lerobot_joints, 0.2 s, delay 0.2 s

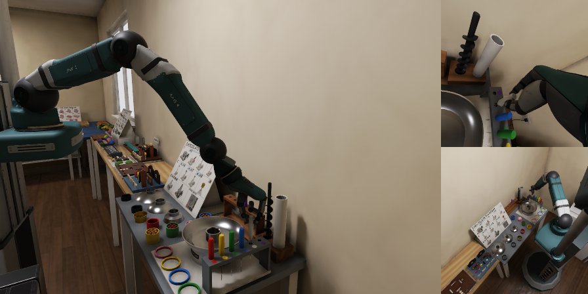R joints 30 63 82 -2 0, 641 -319 185, -1 1 -100, 86 -50 -1, 4, tips 15 32 124, 16 57 125, 7 45 63. Torso joints 842. Base. Camera 325 -962 564, 31 92 -22, 95 -32 0
{"j1.pos": 30.0, "j2.pos": 63.1, "j3.pos": 82.5, "j4.pos": -2.1, "j5.pos": 0.1, "grip.pos": 4, "thumb_x.pos": 15.5, "thumb_y.pos": 32.0, "thumb_z.pos": 123.8, "index_x.pos": 16.0, "index_y.pos": 57.4, "index_z.pos": 124.9, "middle_x.pos": 6.7, "middle_y.pos": 45.3, "middle_z.pos": 62.5, "t1.pos": 842.0, "forward.pos": 0.0, "left.pos": 0.0, "turn_left.pos": 0.0}

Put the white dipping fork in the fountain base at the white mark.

{"j1.pos": 30.1, "j2.pos": 67.4, "j3.pos": 79.4, "j4.pos": -3.0, "j5.pos": 0.1, "grip.pos": 0, "thumb_x.pos": 16.2, "thumb_y.pos": 40.8, "thumb_z.pos": 121.3, "index_x.pos": 17.8, "index_y.pos": 48.3, "index_z.pos": 121.7, "middle_x.pos": 6.7, "middle_y.pos": 45.3, "middle_z.pos": 62.4, "t1.pos": 842.1, "forward.pos": 0.0, "left.pos": 0.0, "turn_left.pos": 0.0}
